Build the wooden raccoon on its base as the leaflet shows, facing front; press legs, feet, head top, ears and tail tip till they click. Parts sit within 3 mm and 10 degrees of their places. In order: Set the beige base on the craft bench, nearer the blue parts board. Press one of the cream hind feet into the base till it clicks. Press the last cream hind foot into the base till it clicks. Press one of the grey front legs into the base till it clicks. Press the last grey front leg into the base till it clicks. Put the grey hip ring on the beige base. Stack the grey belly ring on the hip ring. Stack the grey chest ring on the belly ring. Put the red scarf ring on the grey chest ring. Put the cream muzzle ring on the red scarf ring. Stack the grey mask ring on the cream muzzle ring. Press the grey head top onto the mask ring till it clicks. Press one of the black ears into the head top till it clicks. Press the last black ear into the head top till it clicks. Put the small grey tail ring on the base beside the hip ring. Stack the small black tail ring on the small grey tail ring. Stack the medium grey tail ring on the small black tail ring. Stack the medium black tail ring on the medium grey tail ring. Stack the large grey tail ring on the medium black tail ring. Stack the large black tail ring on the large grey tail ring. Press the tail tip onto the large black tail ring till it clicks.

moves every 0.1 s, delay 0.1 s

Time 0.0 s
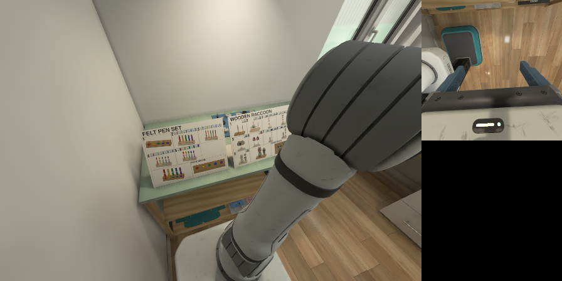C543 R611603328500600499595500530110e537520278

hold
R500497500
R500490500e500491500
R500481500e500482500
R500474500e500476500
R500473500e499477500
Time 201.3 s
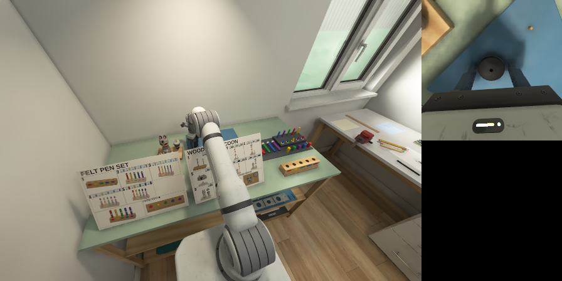C543 R474689437501600499539500592064e498585360

hold
hold
hold
hold
hold
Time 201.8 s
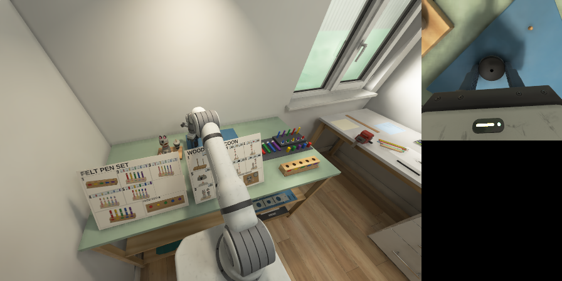C543 R474690437501600499539500592050e498585360

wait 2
R500489500
R499477499
R495462497
R490453495
R481450491
R473454487
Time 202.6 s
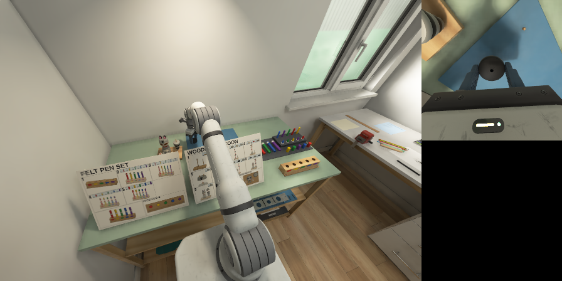C543 R472674436501600500539500592050e497575355

R463461482
R457466480
R452470478
R454476478
R467493484
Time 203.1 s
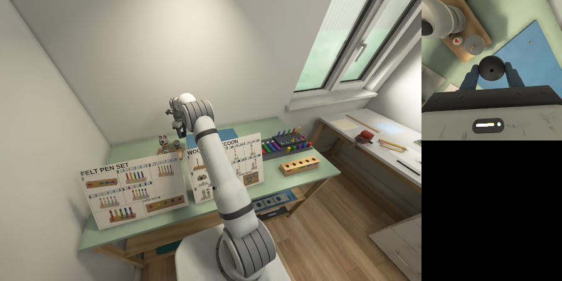C543 R454657428502600500539500592050e490568349

R483509492
R494513498
hold
hold
R501499500
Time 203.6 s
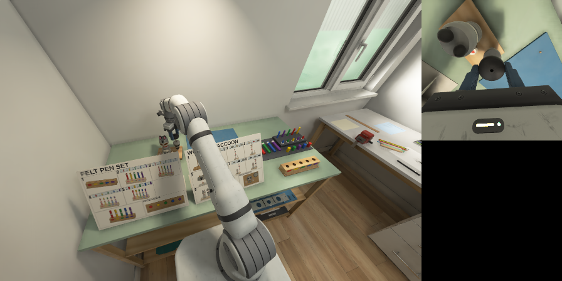C543 R445658424501600499539500592050e486569347

hold
hold
R500505500
R499511501500500501500
R499513501
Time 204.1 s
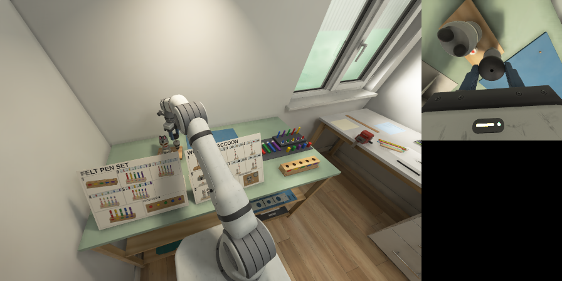C543 R445659424501600500539500592050e485570347

R500510500
R501507499
R500506500
R500504500
hold
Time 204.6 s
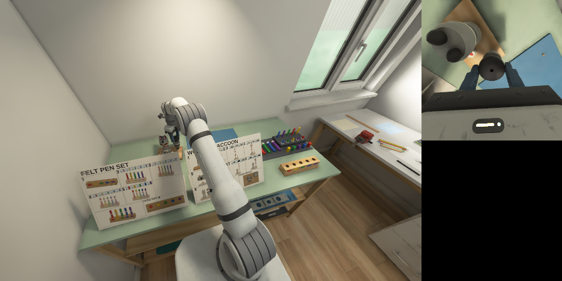C543 R445664424501600499539500592050e485571348

hold
R500499500
hold
R500502500
R500508500
R500513500
R500513500
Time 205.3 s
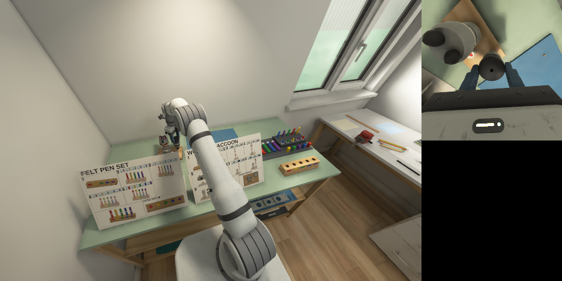C543 R445666424501600499539500592050e485573349

R500509500500500500510
R500505500500500500508
hold
hold
hold
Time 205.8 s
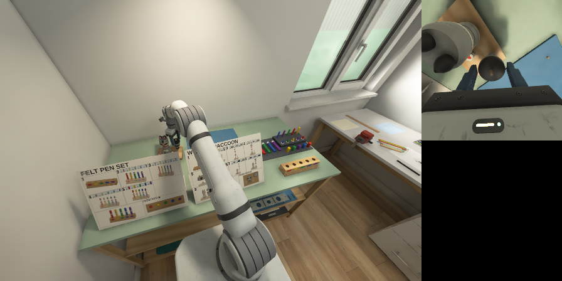C543 R445669424500600499539500592058e485574349

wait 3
R501489500
R506479500
R524477502
R544486504
R560496507
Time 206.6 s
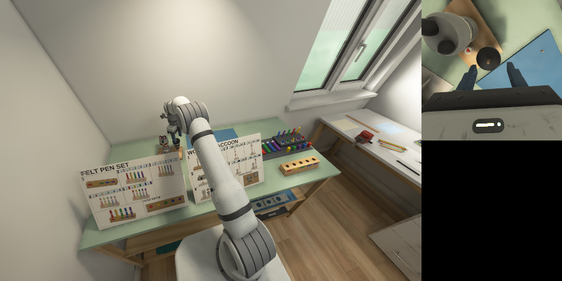C543 R451663425500600500539500592058e487570348

R566503508
R568506508
R569507508
R569507508
R569507508
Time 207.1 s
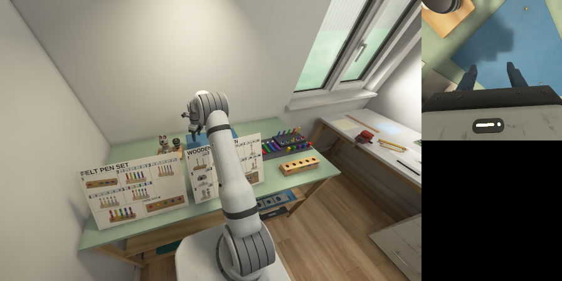C543 R484664428500600499539501592058e503562349

R568507508
R568507508501500499500
R568507508
R569507507
R569507507
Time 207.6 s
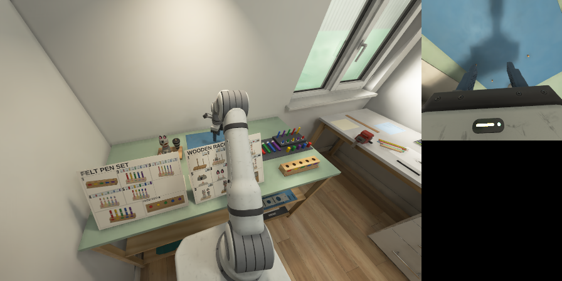C543 R518668432500600500539500592058e520561352

R568507508
R565509507
R559512506
R541518504
R521521503
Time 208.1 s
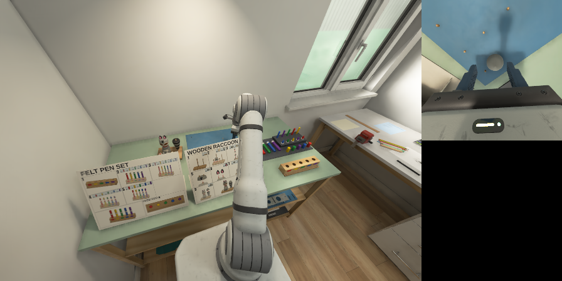C543 R549673435500600500539500592058e537566355

R506515501
R501506500
hold
hold
hold
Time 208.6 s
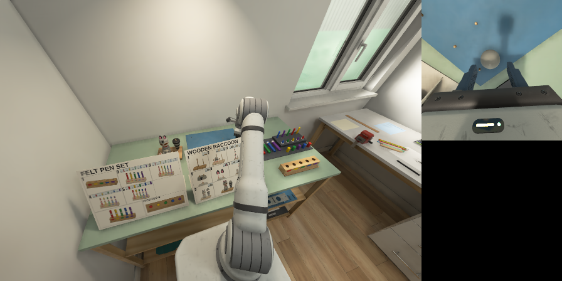C543 R553678435501600500539500592058e540570358

R500506498
R500513497
R500520497
R500521499
R500520500
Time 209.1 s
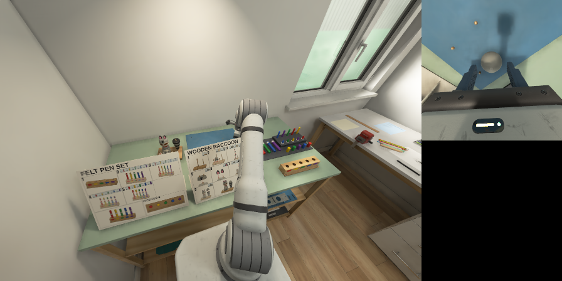C543 R552684434501600500539500592058e540572358

R500517500
R500510500
hold
hold
R500499500500500500479
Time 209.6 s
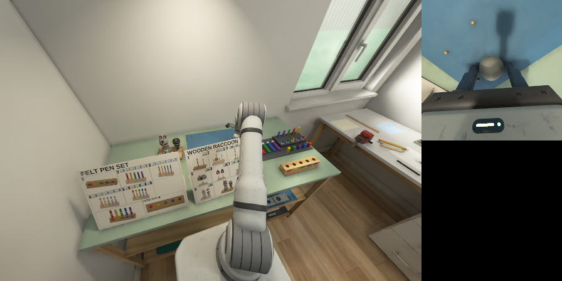C543 R552689434501600500539500592058e540576360

hold
R500500500
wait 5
R500501499
hold
hold
R499490499
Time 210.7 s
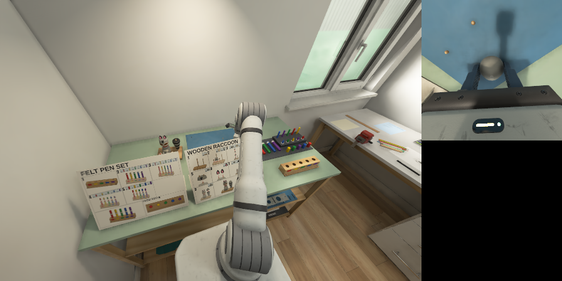C543 R552689434501600500539500592046e540576360

R496478499
R479470498
R459471496
R441476494
R435480493
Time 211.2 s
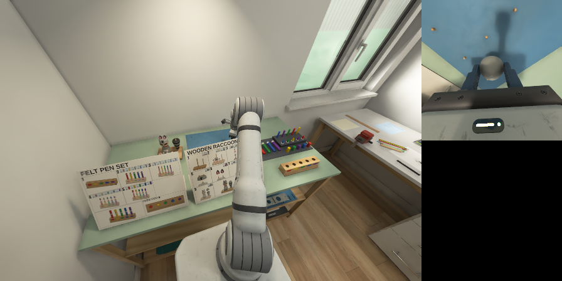C543 R539678433501600500539500592046e533567356

R432483492
R431483493500500501500
R431483493
R432482493
R432483492
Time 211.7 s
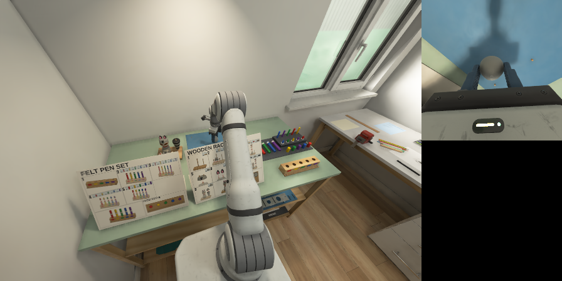C543 R505669430501600500539499592046e515561352

R431482493
R431483493500500501500
R432483492
R432483492
R432483493
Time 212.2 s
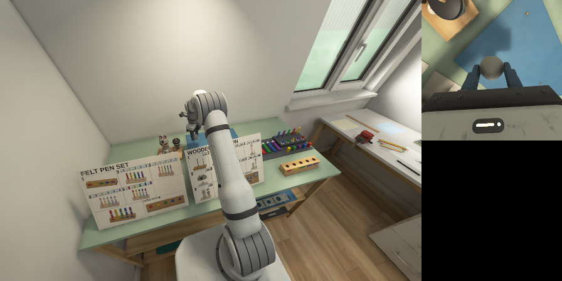C543 R470661426500600500539499592046e499562348

R433485493500500501500
R439490493
R457502495
R478514497
R493514500
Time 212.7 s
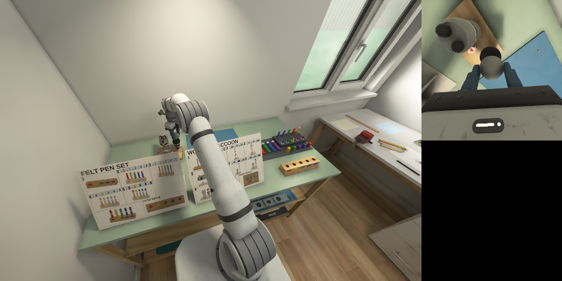C543 R446658424500600501539499592046e487567346

R499506500
R500500500
hold
hold
hold
hold
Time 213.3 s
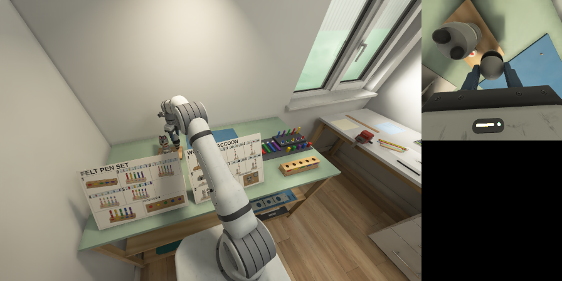C543 R445661424500600501539500592046e486569347

R500502499
R500504499
R500506499
R500506500
R500505500
R499500499
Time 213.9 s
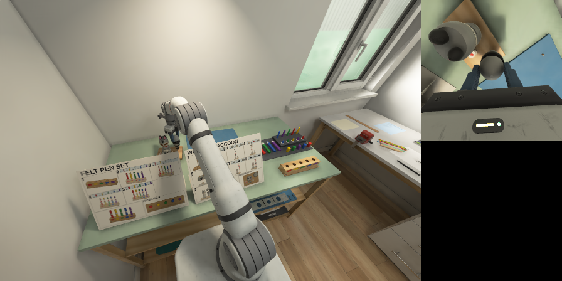C543 R445663424500600501539499592046e485570347

hold
hold
hold
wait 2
R499494499
R499489499
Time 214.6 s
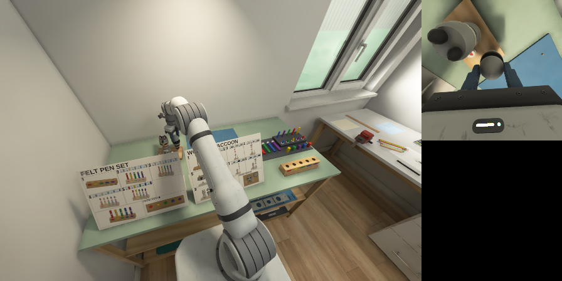C543 R445662424500600501539499592046e486570347

R500489500
hold
hold
hold
hold
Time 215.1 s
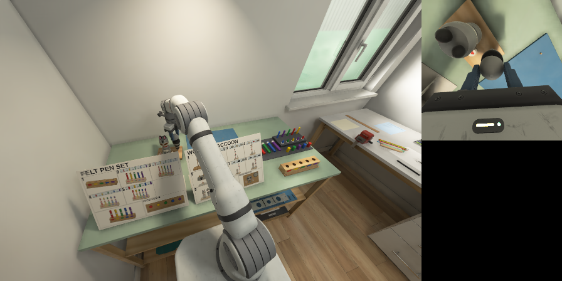C543 R445659424500600501539500592046e486569347

R500501500
R500503500
R501505500501500501500
R501505500
R501505500500500501500
R500506500
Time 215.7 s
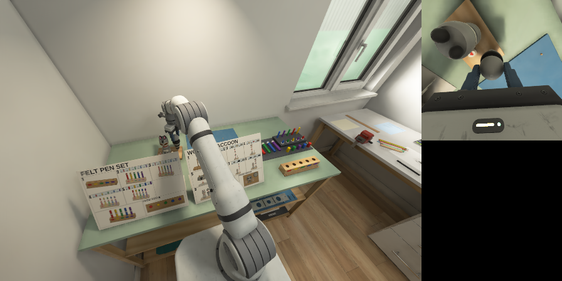C543 R445661424499600501539499592046e486569347

R500507500
R500505500
hold
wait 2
R500506500
R500510500
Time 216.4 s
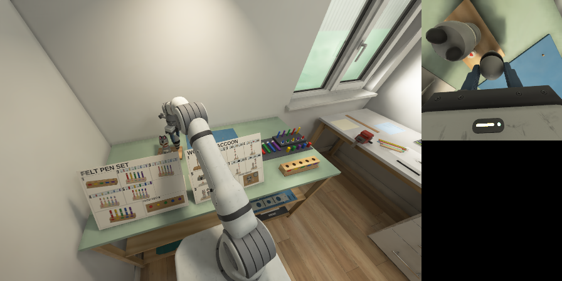C543 R445663424498600501539500592046e486570348

R500514500
R500515500
R500514500
R500510500
hold
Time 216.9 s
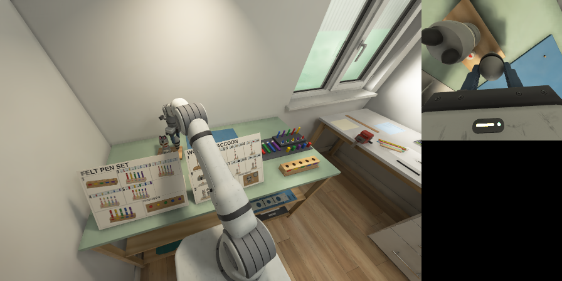C542 R445666425498600501539500592046e486571349

hold
R500504499
R500501499500500500510
R500500499500500500509
hold
hold
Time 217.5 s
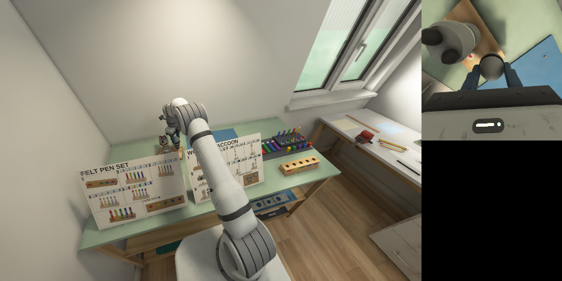C543 R445666424498600501539500592050e486570348

R500498500
R500490500
R500479500500500500509
R501465500
R502455498500500500514
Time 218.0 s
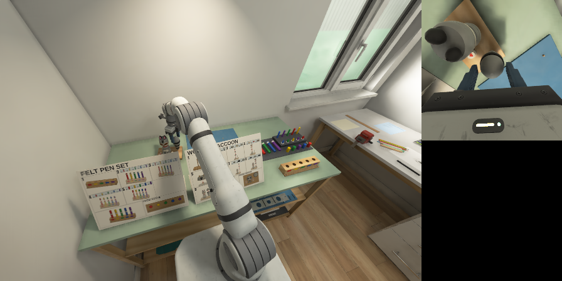C543 R445662424498600501539500592055e486569347

R506452489
R511455479
R516465468
R520474461
R523481457
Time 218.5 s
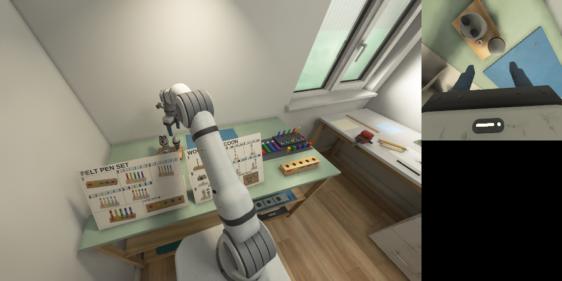C543 R449641417498600502540499592069e491554338

R523483458
R519486465
R513490475
R506495488
R502499496
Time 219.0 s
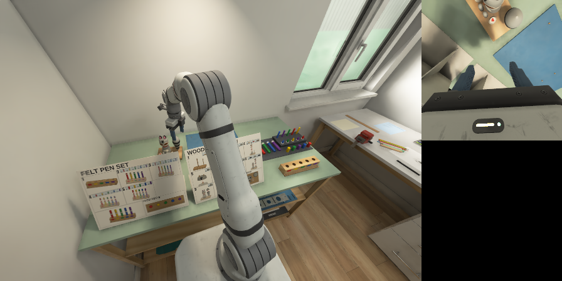C543 R458634399498600502539499592069e500538322

hold
hold
hold
hold
hold
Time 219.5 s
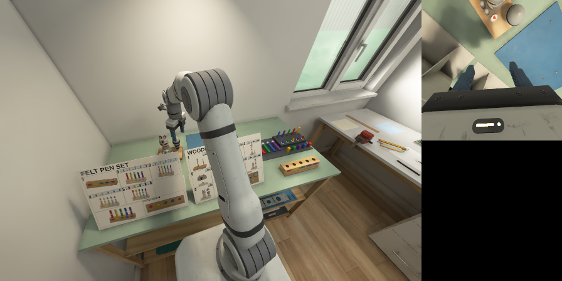C543 R459633397498600501539500592069e500538322

hold
hold
hold
hold
hold
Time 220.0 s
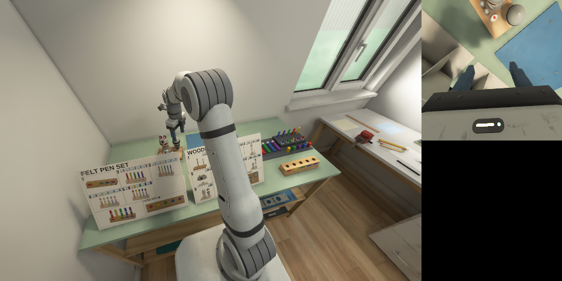C543 R459633397498600501539500592069e500538322

done
